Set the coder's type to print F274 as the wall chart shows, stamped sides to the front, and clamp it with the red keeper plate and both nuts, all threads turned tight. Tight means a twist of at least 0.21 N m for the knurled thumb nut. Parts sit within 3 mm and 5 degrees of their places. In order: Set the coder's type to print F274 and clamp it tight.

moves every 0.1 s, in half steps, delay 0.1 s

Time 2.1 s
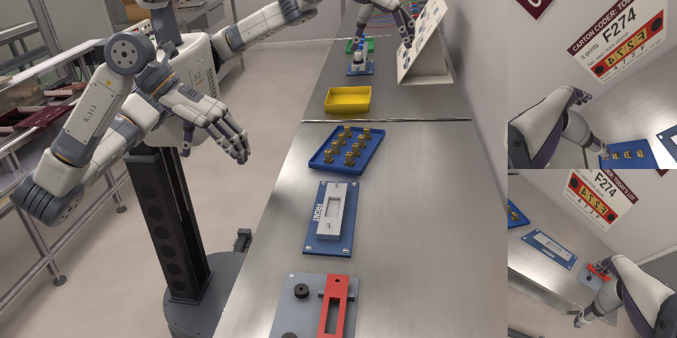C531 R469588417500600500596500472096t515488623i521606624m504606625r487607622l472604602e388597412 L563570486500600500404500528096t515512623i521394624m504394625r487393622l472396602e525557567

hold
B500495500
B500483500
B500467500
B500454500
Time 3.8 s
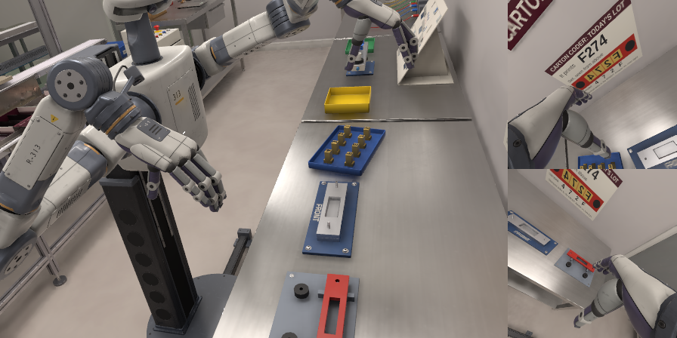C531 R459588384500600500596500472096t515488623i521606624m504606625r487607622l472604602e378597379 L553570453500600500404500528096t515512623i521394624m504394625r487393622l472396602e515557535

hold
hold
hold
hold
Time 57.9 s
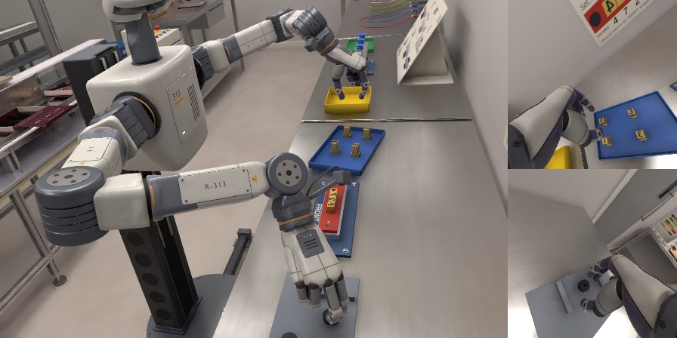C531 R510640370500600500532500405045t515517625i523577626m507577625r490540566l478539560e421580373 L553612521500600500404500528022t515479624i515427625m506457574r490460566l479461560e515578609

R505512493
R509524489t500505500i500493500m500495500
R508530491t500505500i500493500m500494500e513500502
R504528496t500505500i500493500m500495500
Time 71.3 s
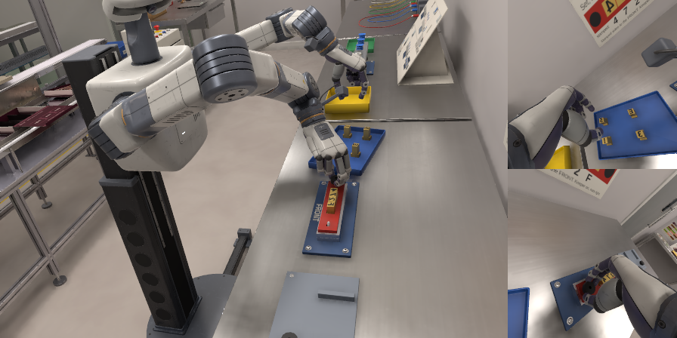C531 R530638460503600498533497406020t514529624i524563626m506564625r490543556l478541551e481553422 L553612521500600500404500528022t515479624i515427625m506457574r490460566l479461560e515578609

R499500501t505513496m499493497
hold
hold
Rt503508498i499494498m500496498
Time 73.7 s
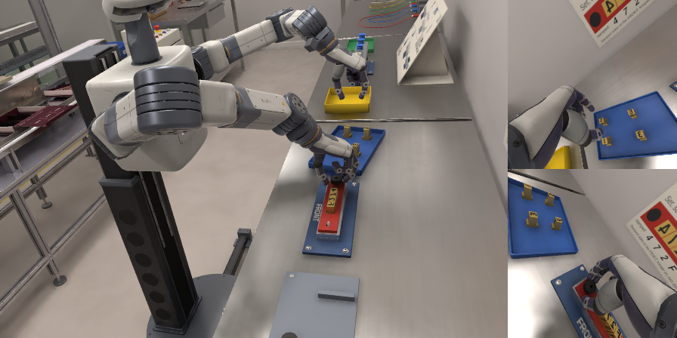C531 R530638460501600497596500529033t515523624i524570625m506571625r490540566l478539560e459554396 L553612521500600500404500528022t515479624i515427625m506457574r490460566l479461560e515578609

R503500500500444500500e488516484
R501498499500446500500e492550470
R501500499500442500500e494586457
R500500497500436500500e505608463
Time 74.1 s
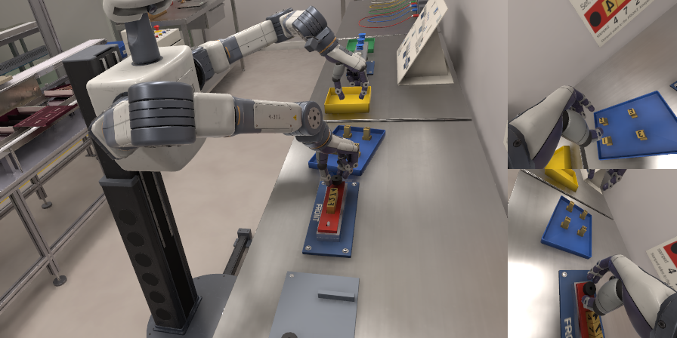C531 R530638460502600497576500566033t515523624i524570625m506571625r490540566l478539560e457558392 L553612521500600500404500528022t515479624i515427625m506457574r490460566l479461560e515579609

R500502497500432503500e511604477
R501500499499424501500
R501500501499412501500
R501500501499402501500
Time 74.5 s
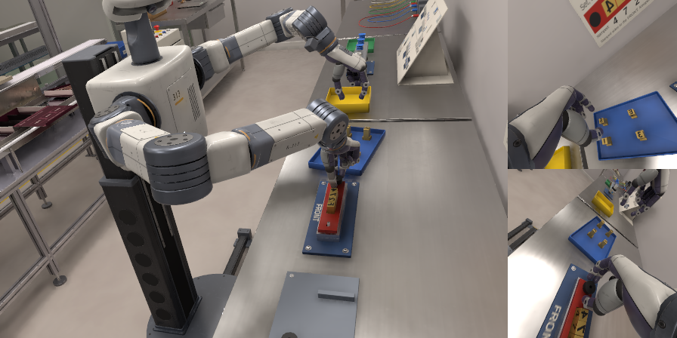C531 R530638459502600498531502595033t515523624i524570625m506571625r490540566l478539560e459577387 L553612521500600500404500528022t515479624i515427625m506457574r490460566l479461560e515578609

R501502501497396503500e565528552
R501502501497392503500
R501500501497390503500e573508577
R501500501497390503500
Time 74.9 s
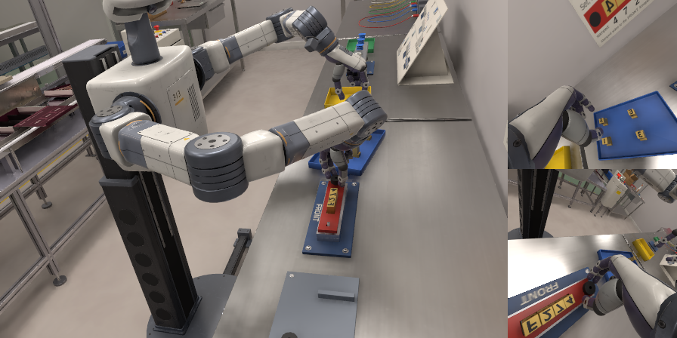C531 R530638460502600499457502590033t515523624i524570625m506571625r490540566l478539560e472585397 L553612521500600500404500528022t515479624i515427625m506457574r490460566l479461560e515578609

R501500501496392501500e560490583
R501500501496392501500
R503498500493390501500e545456583
R503500500493390501500e531444574
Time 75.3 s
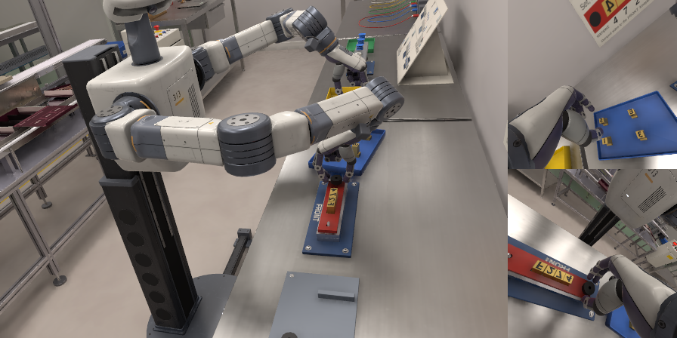C531 R530638460502600500405502532033t515523624i524570625m506571625r490540566l478539560e485585414 L553612521500600500404500528022t515479624i515427625m506457574r490460566l479461560e515579609

R501498499494390500500e521454556
R499500499496408501500
R500498497496448501500
R503500497497484500500
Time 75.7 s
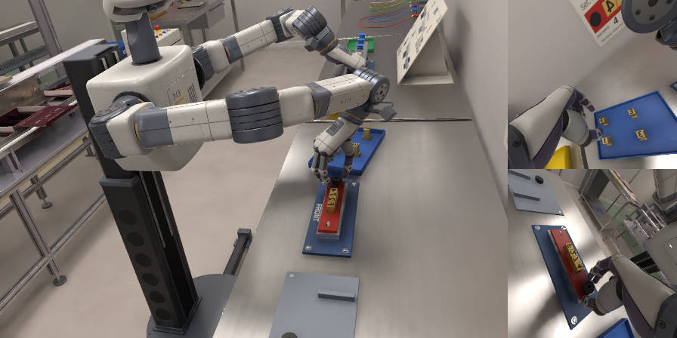C531 R530638460501600499407501462033t515523624i524570625m506571625r490540566l478539560e489576425 L553612521500600500404500528022t515479624i515427625m506457574r490460566l479461560e515578609

hold
R500500500499500499500
hold
hold
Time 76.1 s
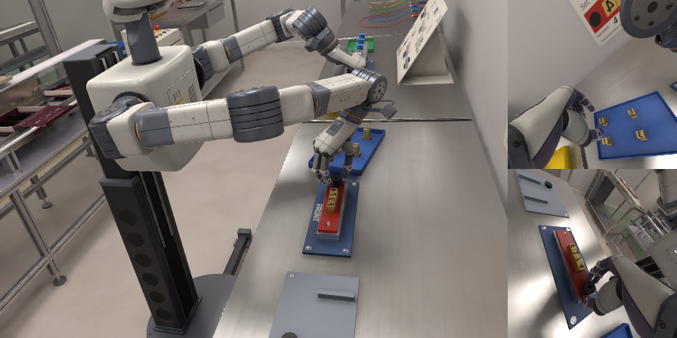C531 R530638460502600498408501460033t515523624i524570625m506571625r490540566l478539560e490576426 L553612521500600500404500528022t515479624i515427625m506457574r490460566l479461560e515578609

Rt500504500i500496500m500495500
hold
Ri500496500m500495500
Rt500503500i500496500m500495500
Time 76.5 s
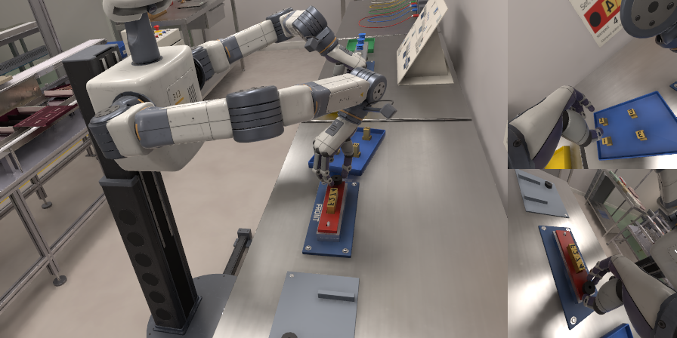C531 R530638460502600498408501460026t515526624i524567625m506566625r490540566l478539560e490576426 L553612521500600500404500528022t515479624i515427625m506457574r490460566l479461560e515578609

Rt500503500i500496500m500495500
Rt500501500i500495500m500500499
Rt500503500i500499500m500498499
Rt500509498i499497499m500496498r500501498l501501498
Rt501510497m500495498r500500497
Ri499496498l501501497
Rt501509498i499494499m500493499r500500497
Rr500500497l500500498
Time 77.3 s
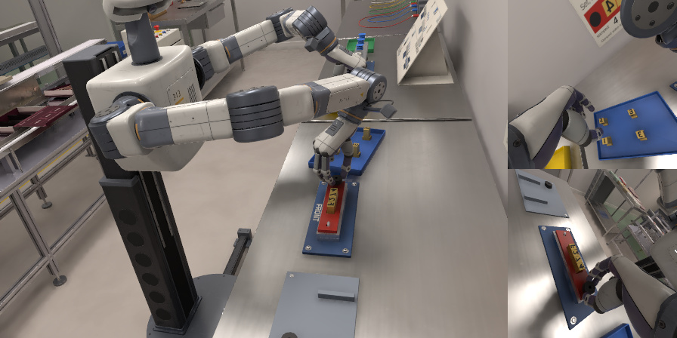C531 R530638460502600498408501460021t515528624i523564625m507564625r490540563l479540557e490576426 L553612521500600500404500528022t515479624i515427625m506457574r490460566l479461560e515578609

R500500500500516500500l500500498
R501502499501558499500t500510498m499494498r500500497l500500498e495508486
R503502500503592497500
R501502499503608497500t501511497i500495498r500501497l500501498e482514452
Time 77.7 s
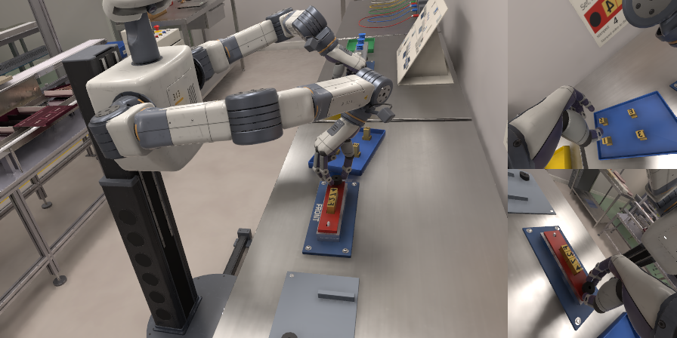C531 R530637460502600498401502486021t515528624i523564626m506564626r490540560l479540555e489577425 L553612521500600500404500528022t515479624i515427625m506457574r490460566l479461560e515578609

R501502499503610497500t501512497m500493497l500501498
R501502499503610497500t501514496i499494498r500501498l500501498e460504428
R501502499503608497500m500492497r500501498l500501498
R501502499503608497500e438492418
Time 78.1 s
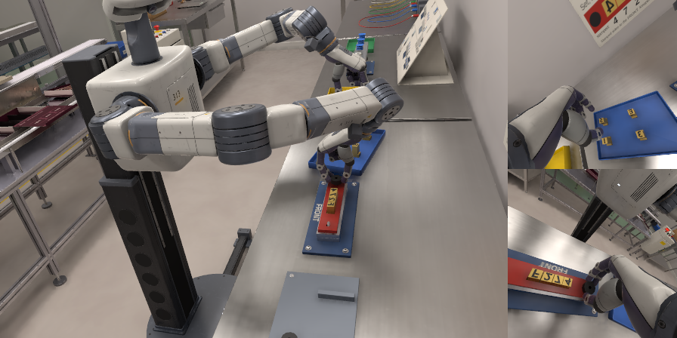C531 R530638460502600497421503562020t515528624i524564625m507564626r490541557l478541552e483579413 L553612521500600500404500528022t515479624i515427625m506457574r490460566l479461560e515578609

R500502497503608497500r500501499
R500502497502610496500r500502499e425478425
R499502499502608496500
R499502499503606495500e432460451
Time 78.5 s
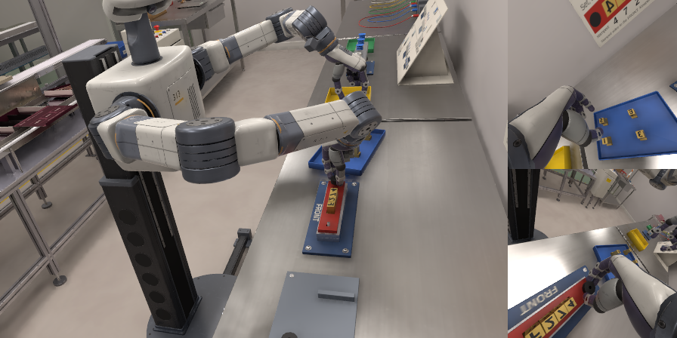C531 R530638460501600497490503599020t515529624i524564625m507564626r490543556l478542551e470576397 L553612521500600500404500528022t515479624i515427625m506457574r490460566l479461560e515578609

R499502499504600496500
R499500499503584497500e459428493
R500502500501570499500
R500502500500566497500
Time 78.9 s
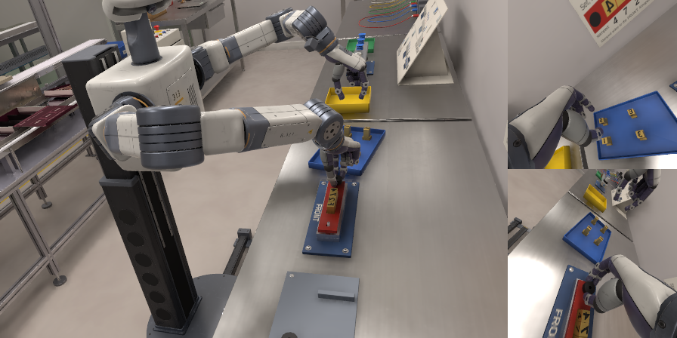C531 R530638460501600498560501580020t515529624i524563625m507564626r490543556l478542551e458561392 L553612521500600500404500528022t515479624i515427625m506457574r490460566l479461560e515578609

R499502501500556497500t502512497m499493497
R500502500501544499500t502510498i499496499e507396577
R499500499500536500500m500494498e508416573
R499500499500536500500t502511497m500494498e506452548
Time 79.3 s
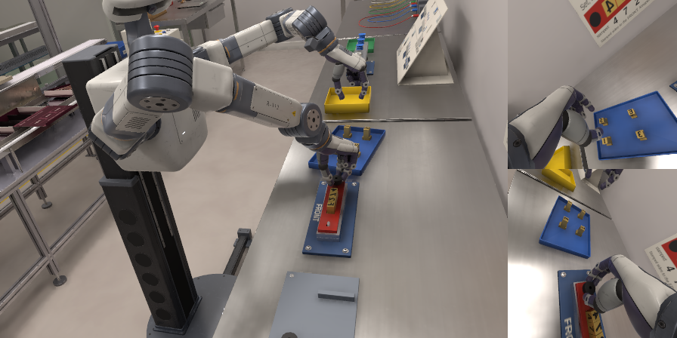C531 R530638460502600498583499555020t515528624i523564625m506564626r490543556l478542551e458541405 L553612521500600500404500528022t515479624i515427625m506457574r490460566l479461560e515578609

R497502500500536500500t501510498e504494510
R497502500500540500500t502511497i500495498m500493497e503526479
R500502500501558499500t503512497i500494498m500492497e511558458
R500502500501582499500t503513496i499493498m500490496e524560473
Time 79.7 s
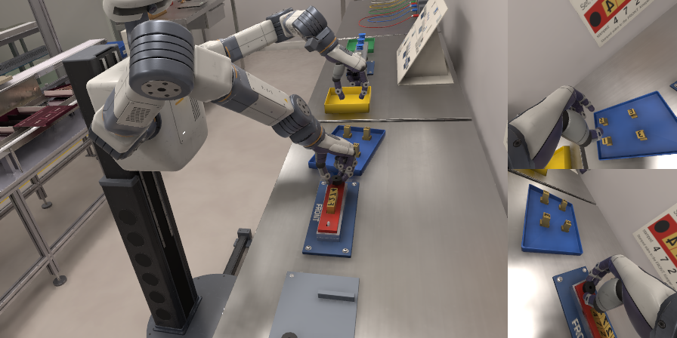C531 R530638460502600498595499532020t515529624i524564625m506564626r490543556l478542551e458541405 L553612521500600500404500528022t515479624i515427625m506457574r490460566l479461560e515578609

R500500500503598497500e544548504
R500500503501604499500
R501502501501610499500
R501502501500610497500e565500582
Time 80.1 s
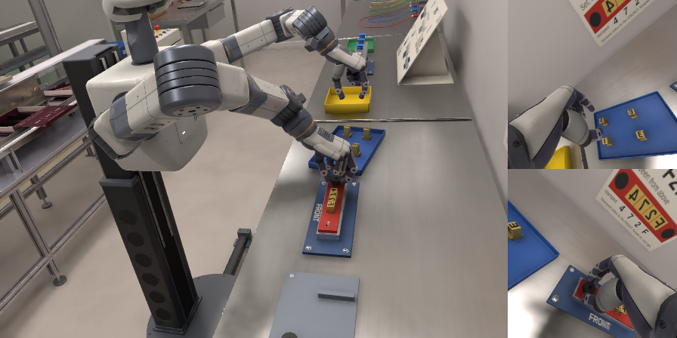C531 R530638460502600499589498454020t515528624i524563625m507563625r490543556l478542551e470550409 L553612521500600500404500528022t515479624i515427625m506457574r490460566l479461560e515578609

R500500503501612499500
R500500503501610499500
R500500503500582500500e542536541
R499500501499538501500
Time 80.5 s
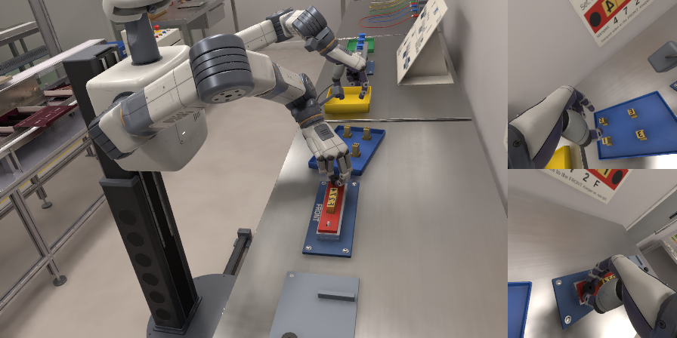C531 R530638460503600498535497406020t514529624i523563625m507564626r490543556l478542551e481554422 L553612521500600500404500528022t515479624i515427625m506457574r490460566l479461560e515578609

R499500501
R499500501501502501500
Rt502509498i500497499m499494498
Rt501504499i500498499m500497499
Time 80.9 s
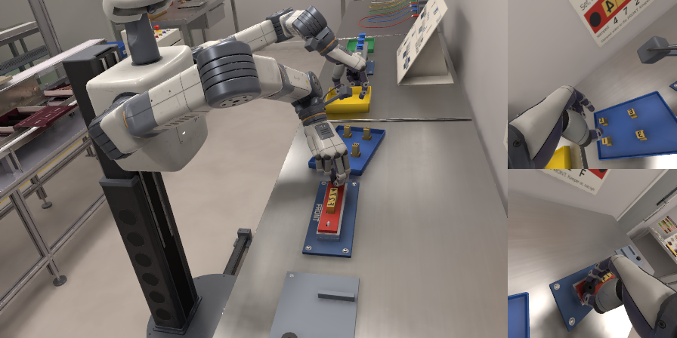C531 R530638460502600498530497405020t515528624i524563625m506564626r490543556l478542551e481555422 L553612521500600500404500528022t515479624i515427625m506457574r490460566l479461560e515578609

Rt500499500i499500500m501500500
Rt500498500i500502500m500502500
Rt500496500i500504500m500504500
Rt500496500i500504500m500504500
Rt500497500
Rt500499500i500502500m500503499r500499502l500500502
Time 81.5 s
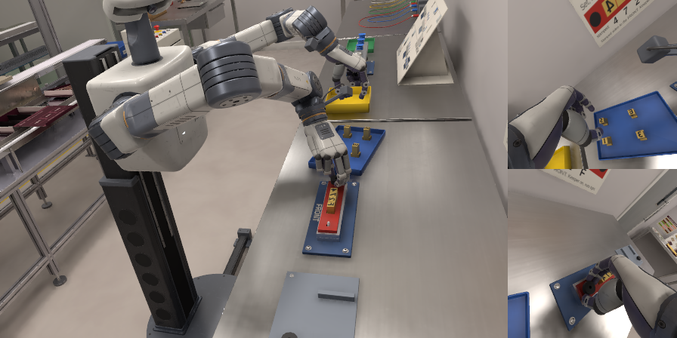C531 R530638460502600498530498405028t515525624i524567625m507568626r490543556l478542551e481555422 L553612521500600500404500528022t515479624i515427625m506457574r490460566l479461560e515578609

Ri500502500r500498506l500499503
Rr500498504l501498506
Rm499500500r500498507l501499504
R500500500499472501500
